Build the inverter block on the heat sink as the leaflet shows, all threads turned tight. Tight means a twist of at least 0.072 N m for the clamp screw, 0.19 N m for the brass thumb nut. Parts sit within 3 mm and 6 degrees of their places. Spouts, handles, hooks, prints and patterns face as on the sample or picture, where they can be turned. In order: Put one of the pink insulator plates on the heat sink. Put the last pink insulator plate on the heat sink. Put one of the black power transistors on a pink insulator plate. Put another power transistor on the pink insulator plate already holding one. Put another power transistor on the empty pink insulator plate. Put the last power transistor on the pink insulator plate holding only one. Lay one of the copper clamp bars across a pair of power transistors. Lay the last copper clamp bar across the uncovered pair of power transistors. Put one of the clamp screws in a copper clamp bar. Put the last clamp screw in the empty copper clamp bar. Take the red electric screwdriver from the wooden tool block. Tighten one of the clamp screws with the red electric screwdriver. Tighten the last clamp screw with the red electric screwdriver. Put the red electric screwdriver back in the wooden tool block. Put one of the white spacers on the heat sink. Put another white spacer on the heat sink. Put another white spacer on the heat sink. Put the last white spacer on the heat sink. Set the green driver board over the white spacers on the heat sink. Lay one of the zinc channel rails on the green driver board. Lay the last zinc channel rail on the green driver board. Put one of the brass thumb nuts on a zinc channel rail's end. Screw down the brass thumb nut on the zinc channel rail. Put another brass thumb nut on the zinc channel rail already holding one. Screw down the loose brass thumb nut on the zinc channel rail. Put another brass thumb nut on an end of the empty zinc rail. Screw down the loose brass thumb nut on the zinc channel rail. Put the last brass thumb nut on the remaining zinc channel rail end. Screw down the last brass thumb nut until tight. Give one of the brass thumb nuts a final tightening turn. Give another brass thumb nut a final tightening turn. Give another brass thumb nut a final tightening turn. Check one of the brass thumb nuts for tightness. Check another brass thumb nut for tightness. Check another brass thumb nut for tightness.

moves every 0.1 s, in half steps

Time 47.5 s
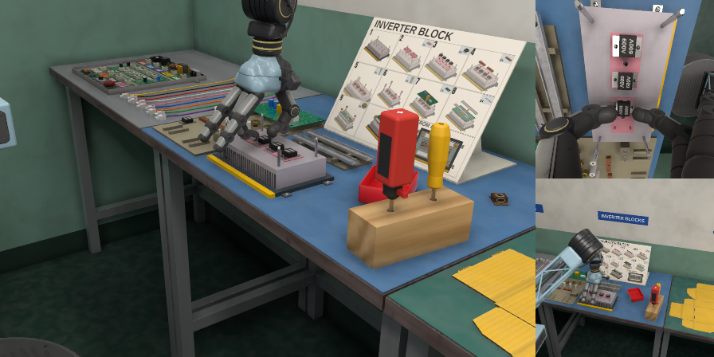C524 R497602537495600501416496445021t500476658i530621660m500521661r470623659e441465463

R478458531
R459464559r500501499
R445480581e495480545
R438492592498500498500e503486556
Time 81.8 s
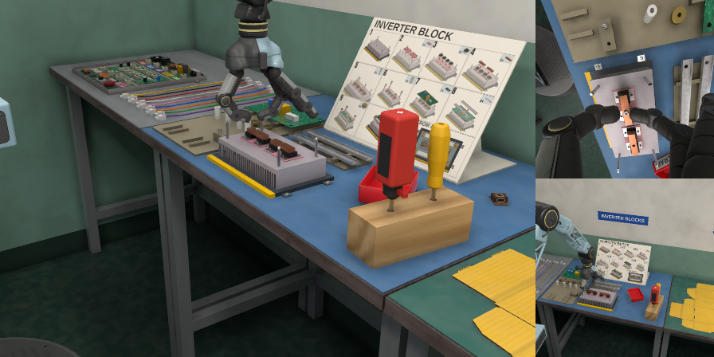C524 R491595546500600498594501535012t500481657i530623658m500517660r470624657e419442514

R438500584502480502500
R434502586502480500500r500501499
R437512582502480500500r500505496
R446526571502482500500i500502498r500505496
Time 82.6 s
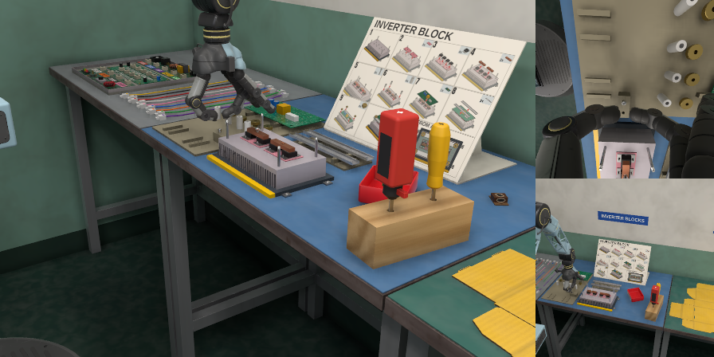C524 R472603572501600500584500555012t500481658i530623659m500517660r470623659e416443526

hold
hold
R502516498
R502532498
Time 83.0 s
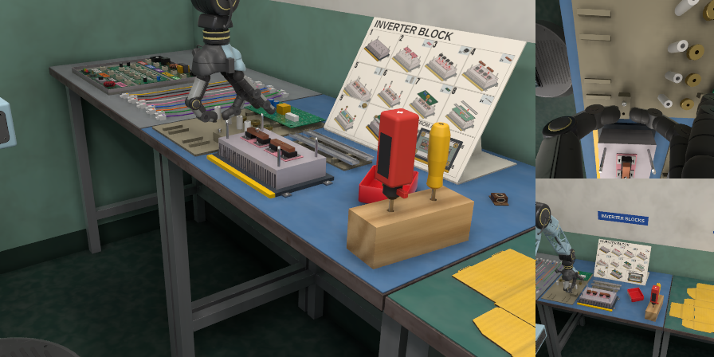C524 R472604572501600500584499555012t500481658i530623659m500517660r470624658e417443527

R502532498
R500520498
R500510498
R500504500
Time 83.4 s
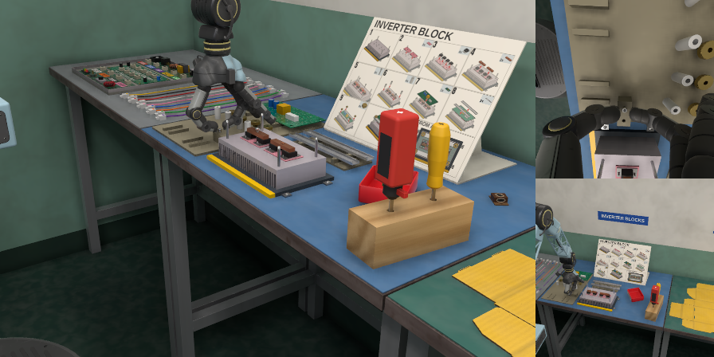C524 R472609571500600500584500555012t500481658i530623659m500517660r470624658e420446528

hold
hold
Rt500501500i500502498m500499500r500501499
Rt500505500m500496500
hold
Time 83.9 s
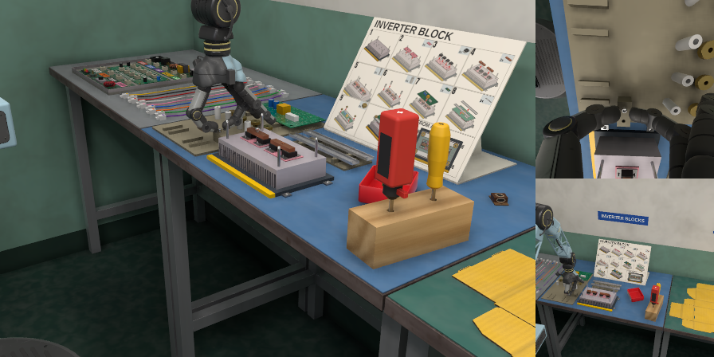C524 R472609571501600500584499555010t500482657i530622659m500516660r470623659e420446528

Rm500496500
Rt500504500m500496500
Rm500496500
Rt500504500m500496500
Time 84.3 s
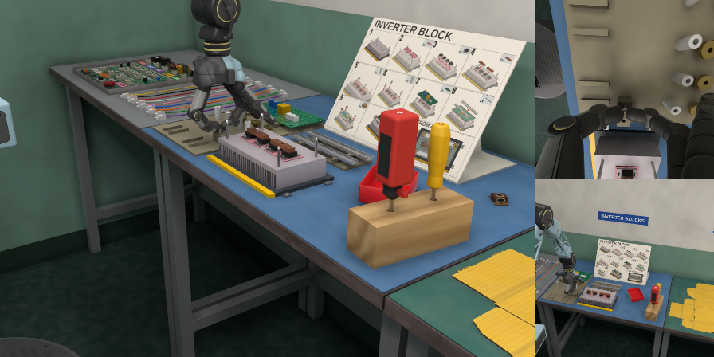C524 R472609571501600500584499555002t500487658i530622660m500512660r470623659e420446528

Rt500500499i500502498m500498499
Rt500502498i500499501m500495497r500498502
Ri500494505r500493506
R500500500t500504498i500492506m500494497r500491507
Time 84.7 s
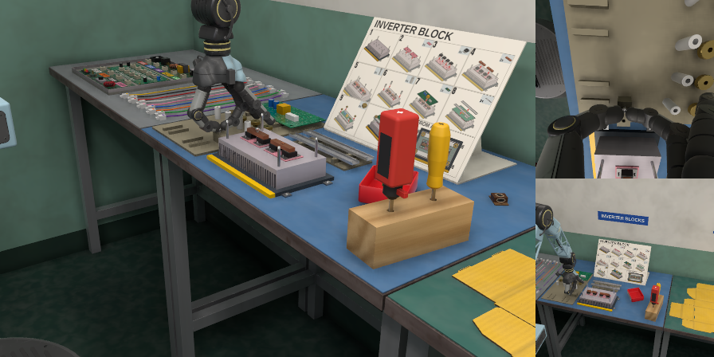C524 R472609571501600500584499555002t500486658i530620662m500511660r470620661e420446528

R500496500i500491507r500491507
R500492500i500493505r500493505
R500486500i500493505r500494504
R500482500i500496503
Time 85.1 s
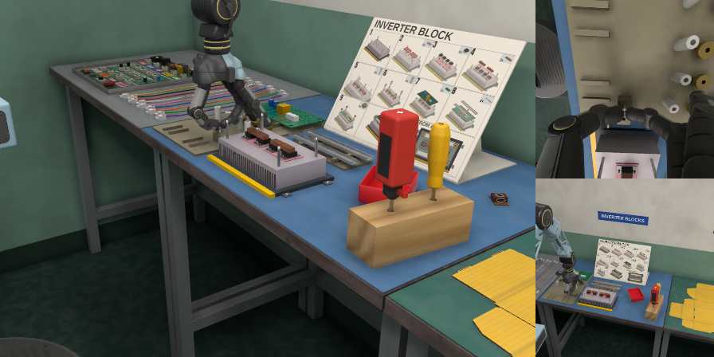C524 R472607571501600500584500555001t500486658i530610669m500511660r470610669e419445528

R500478500i500497502r500496503
R500474498i500499500r500496503
R505464491500502502500
R514454480500504502500r500501499
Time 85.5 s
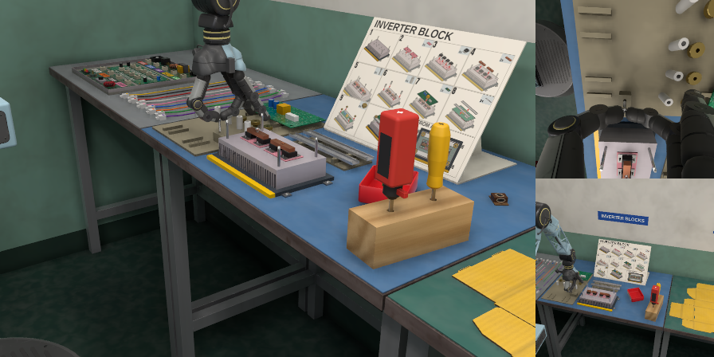C524 R473601571500600500584500554001t500486658i530603673m500511660r470605672e416442525

R528446462500506500500
R540442445500508500500
R550456428500510500500
R559476416500512500500
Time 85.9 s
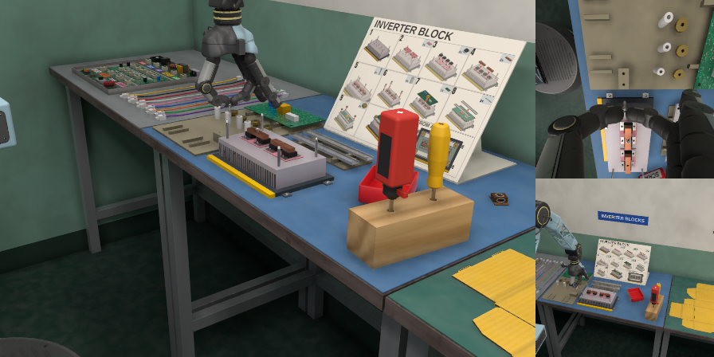C524 R480590559501600500587499549001t500486658i530601674m500511660r470603673e412438517

R562492412500514500500
R564498410498514500500e528512460
R564500410498514500500
R564502410500514500500
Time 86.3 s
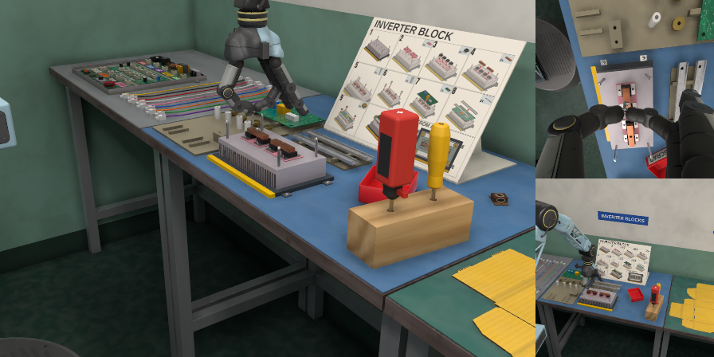C524 R494589540500600500592500540001t500486658i530601674m500511660r470603673e417440508

R560500414500514500500
R555502423500512500500
R540508445500508498500
R524516463500506498500
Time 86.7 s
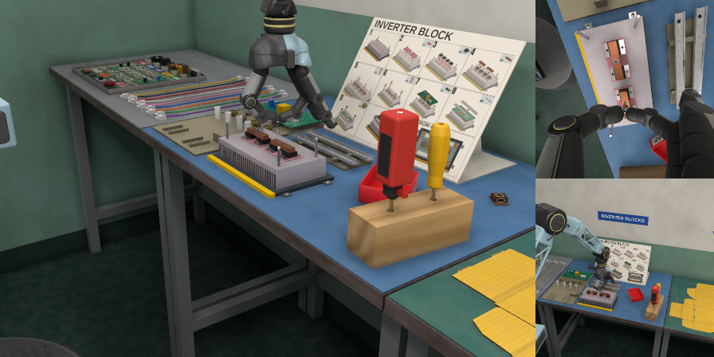C524 R506590524500600501595500532001t500486658i530601674m500511660r470603673e423443502

R510512483
hold
hold
hold
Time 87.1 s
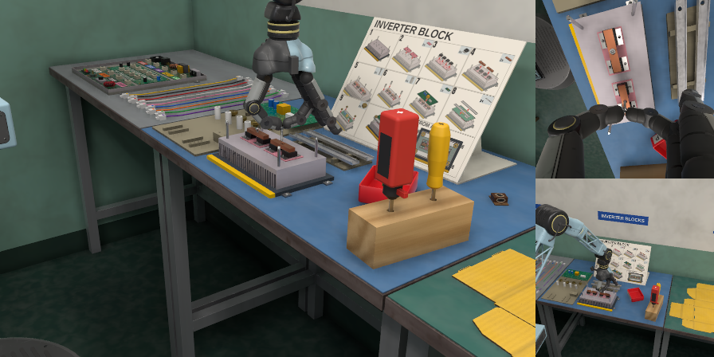C524 R507591522500600500595500531001t500486658i530601674m500511660r470603673e424444501

R502502500496500502500
R502504500495500505500
R502510502
R500514502498500500500
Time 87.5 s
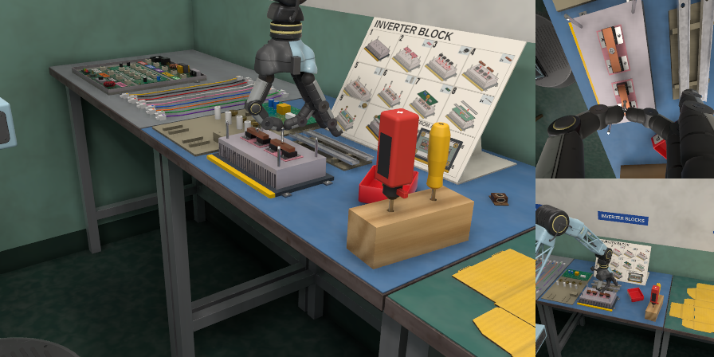C524 R508592522498600498595502531001t500486658i530601674m500511660r470603673e426445503

R500514500
R500516500
R500516498
R500516500
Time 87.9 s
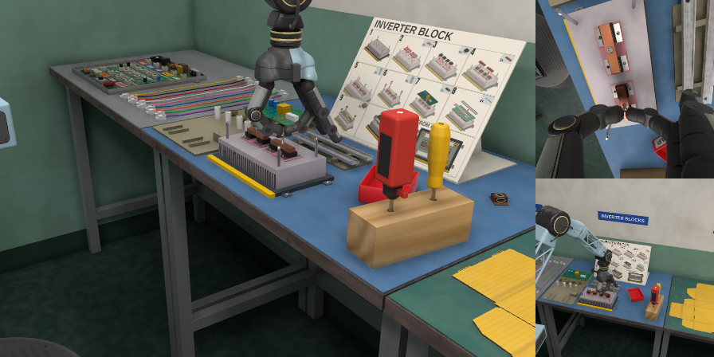C524 R508596522499600498595502531001t500486658i530601674m500511660r470603673e428447504

R500514500
R500514500
hold
hold
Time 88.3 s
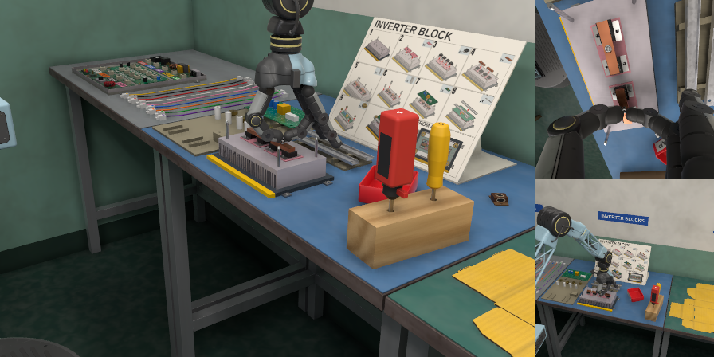C524 R508598522499600497595502531001t500486658i530601674m500511660r470603673e429448504

hold
Rt500502499i500503498m500497499r500503498
Rt500500501i500501500m500499500r500501500
Rt500499500m500501500
hold
Rt500498500m500502500r500500501
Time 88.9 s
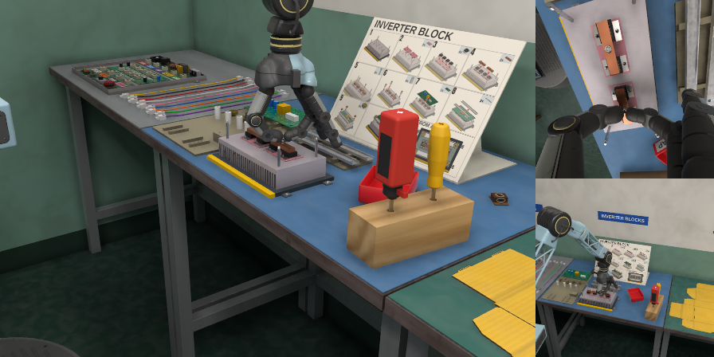C524 R508598522499600498595502531002t500486658i530601674m500511660r470603673e429448504

Rt500497500m500502500
Rt500494501i500504498m500505500r500504498
Ri500510493r500509494
Rt500497500i500510493r500513491
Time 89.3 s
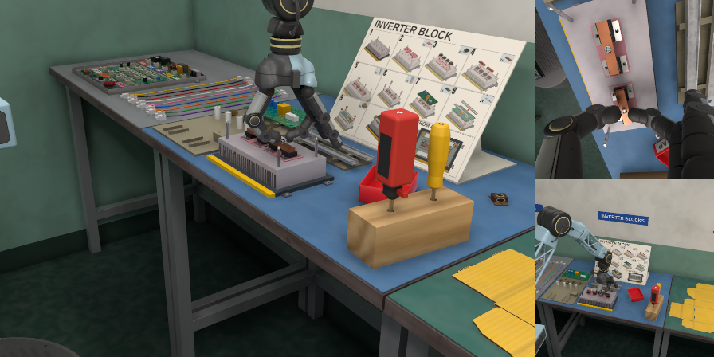C524 R508599522499600498595502531010t500482658i530606672m500516660r470607671e429448504

Ri500515489r500509494
R500488500i500515489r500507495
R500466500i500509493r500507495
R498452500i500505496r500506495
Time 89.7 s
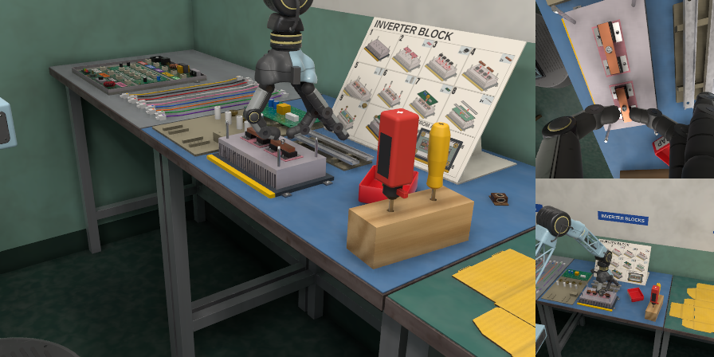C524 R508595522499600497595502531013t500481658i530618663m500517660r470617663e427447504

R498452500i500505496r500506495
R500466500r500505495
R502484500i500505496
Rr500502498
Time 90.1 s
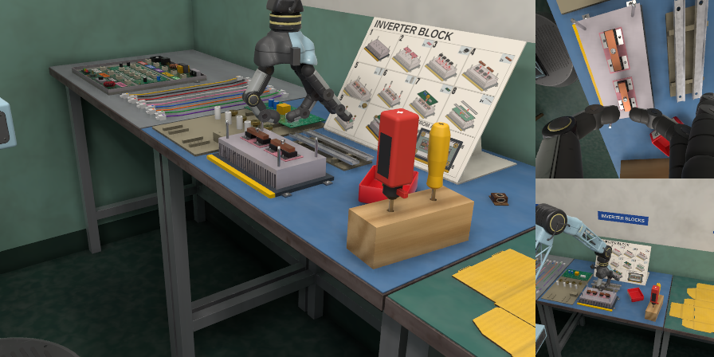C524 R508588522499600498595502531013t500481658i530622659m500517660r470621660e423443503

Rr500503497
Rr500503497
Rt500497503m500503503r500504496
Rt500483515m500518514r500503497
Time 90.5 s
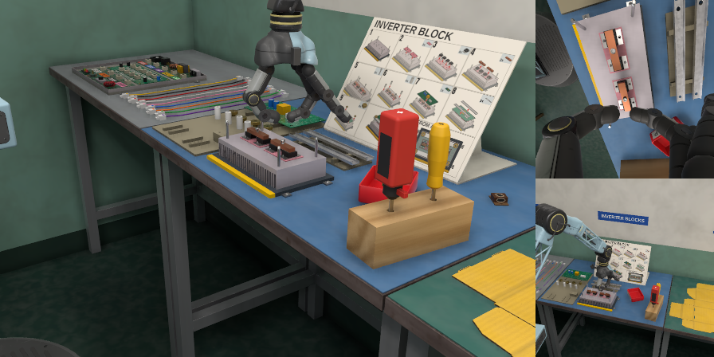C524 R508588522499600497595502531016t500479660i530624657m500519662r470619662e423444503

Rt500459522m500545521r500503497
Rt500441516m500559515
Rt500445504m500552503r500503497
Rt500464497m500531497r500503497
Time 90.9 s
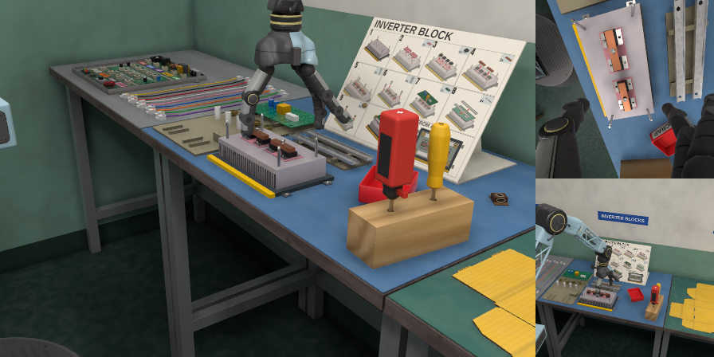C524 R508588522499600497595502531139t500419679i530624657m500582680r470617663e423444503

Rt500481496m500514497r500503497
Rr500504496
Rt500497499
R502490496500502500500t500503499m500497499r500509492
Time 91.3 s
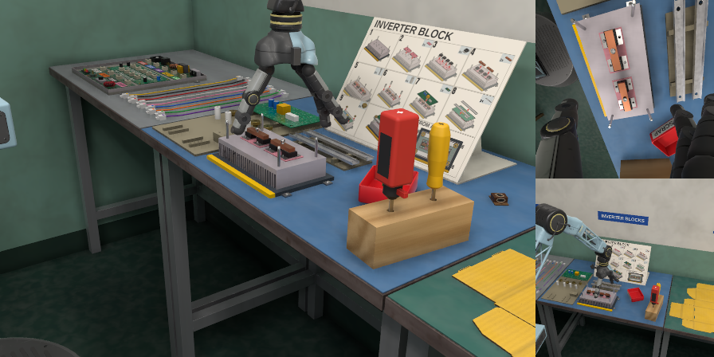C524 R508588522499600497595502530152t500408677i530624657m500590678r470615665e423444503

R506472485500508500500t500507500m500493500
R513454476500514500500t500509499m500491500
R517444470500518500500t500509499m500490500
R518438466500520500500t500509499m500490499
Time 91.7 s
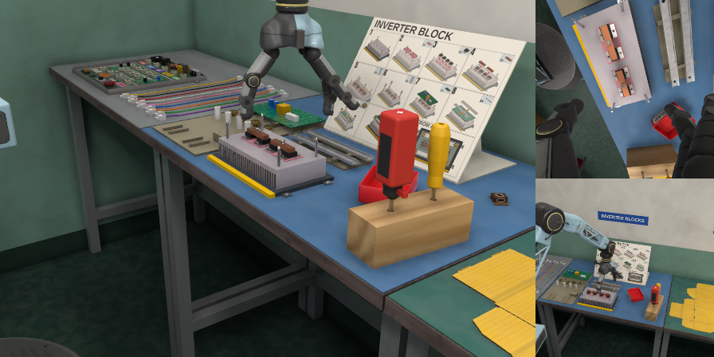C524 R510578517499600498598502520135t500419676i530624657m500578679r470620661e420441502

R520430461500522500500t500508499m500490499
R519426459500524500500t500507500m500490500
R521426457500526500500t500506500m500490500
R523430455500526500500t500507500m500489500
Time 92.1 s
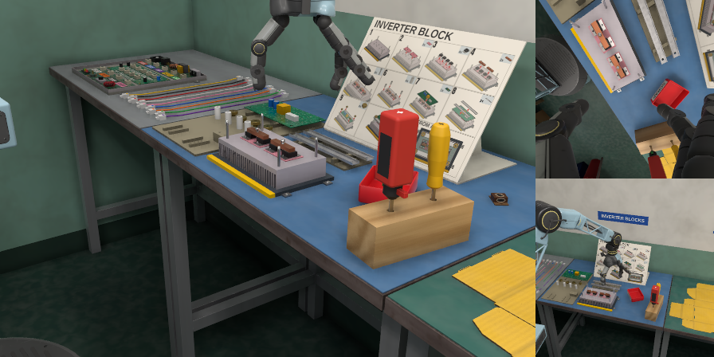C524 R515562508499600498600501502114t500427676i530624657m500565678r470620661e415438499

R526438451500530500500t500507500m500489500
R532450444498534500500t500508500m500489500
R535460435498536500500t500508500m500489500
R536474429500540500500t500509500m500488500
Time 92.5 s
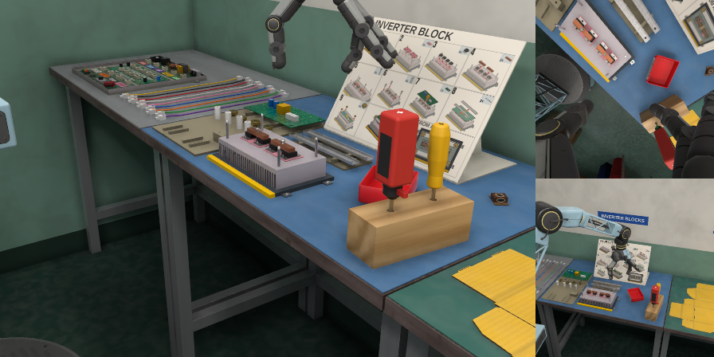C524 R522552495498600498597501476092t500436676i530624657m500551678r470620661e416438497

R537486425500544498500t500509500m500488500e525516477
R539492425500544498500t500509500m500489500
R541496423500544498500t500509500m500495500
R541500423500544498500t500509500m500496500
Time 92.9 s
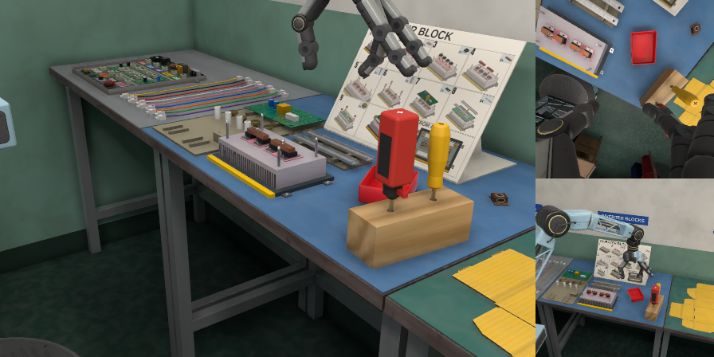C524 R531550479499600499584501445071t500446676i530624657m500541678r470620661e422442493

R539502423500546498500t500509500
R537500425500544498500t500510500
R538500427500542498500t500501500m500498500
R536502431500540498500t500503499i500497502m500493499r500503497
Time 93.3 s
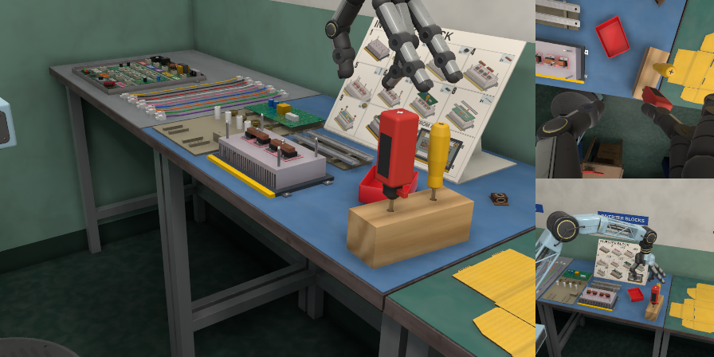C524 R539550463499600500561501421062t500453676i530624657m500538678r470620661e430449488

R533504438500536498500t500502500i500500499m500499500r500505495
R525508453500528498500t500505500i500501499m500501500
R518512466500520498500t500501500r500506495
R510512479500512498500t500502499i500499501m500497499r500505496
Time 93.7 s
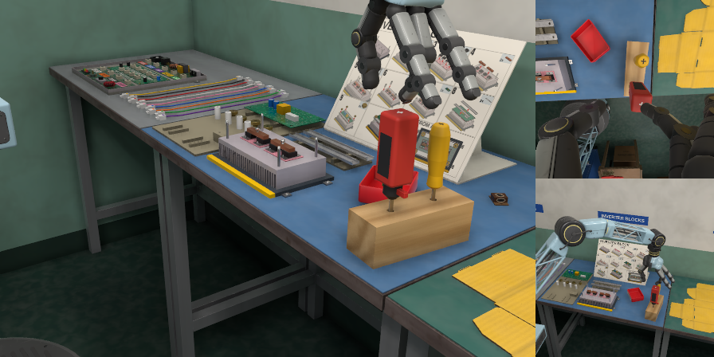C524 R544552453500600501545500411058t500456676i530625657m500537678r470621660e436455485

R505506491t500503500i500500501m500501500r500505496
hold
R498500502498500500500i500501499
Rr500502498
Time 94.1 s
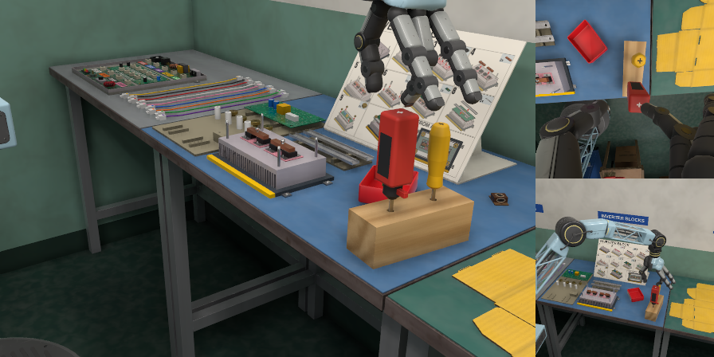C524 R544553453500600500544500410055t500459676i530624657m500538678r470623659e437455485

hold
hold
R504488483
R508480469502498498500
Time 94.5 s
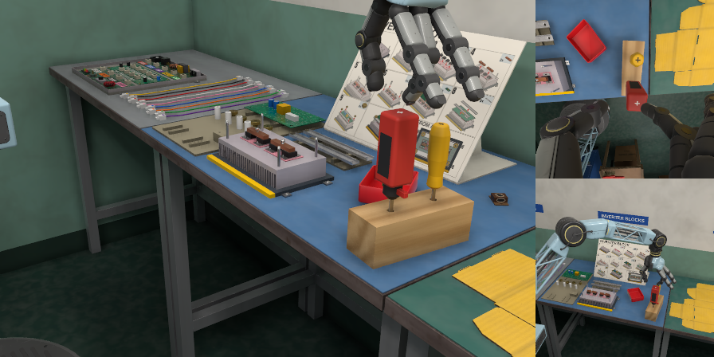C524 R545551451500600500544500410055t500459676i530625657m500538678r470623659e437455484

R510494463
R506514469
R506516483
hold
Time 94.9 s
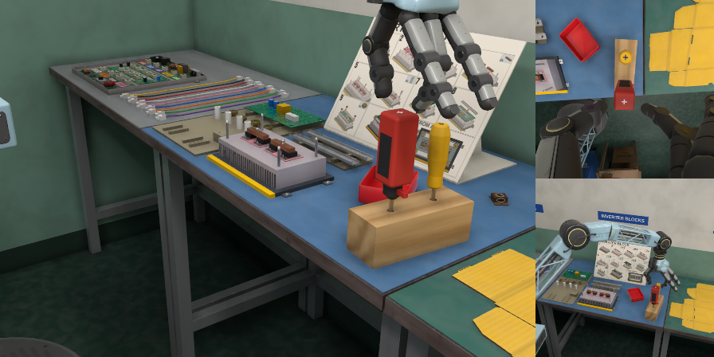C524 R546553445501600501545500410055t500459676i530625657m500538678r470623659e439458481

hold
hold
R500516500
R500534500498500502500
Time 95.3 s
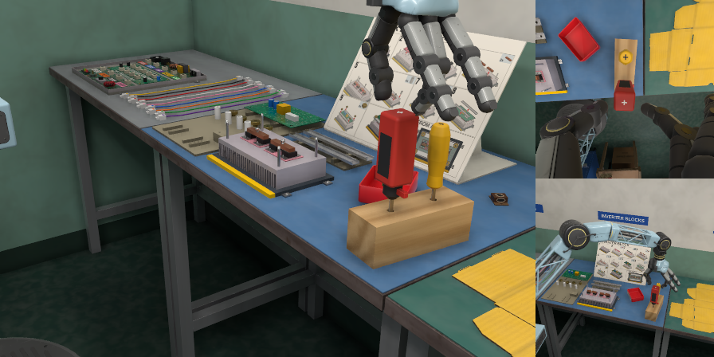C524 R546555445501600500545500410055t500459676i530625657m500538678r470623659e439458481

R500548502
R500552502
R498554500
R498558500
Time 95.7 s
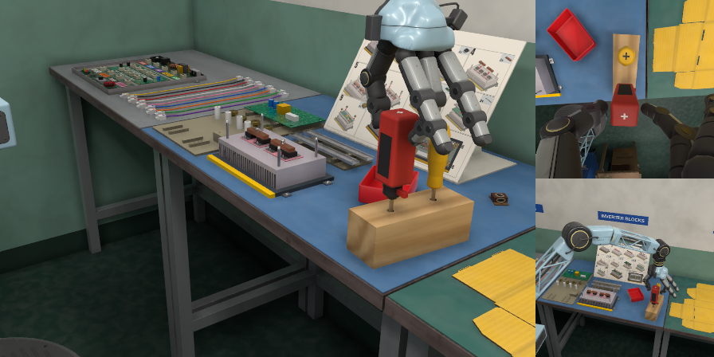C524 R546566445500600500545500410055t500459676i530625657m500538678r470623659e442461481

R500554500
R500542500
R500522500
hold
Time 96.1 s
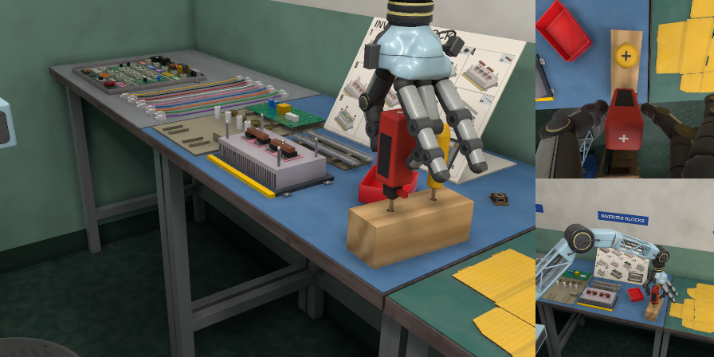C524 R546574445500600500545500411055t500459676i530625657m500538678r470623659e444464481

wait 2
R500500500
Rt500502500m500499500r500502498
Rt500505500m500496500
Rt500505500
Rt500505500m500496500
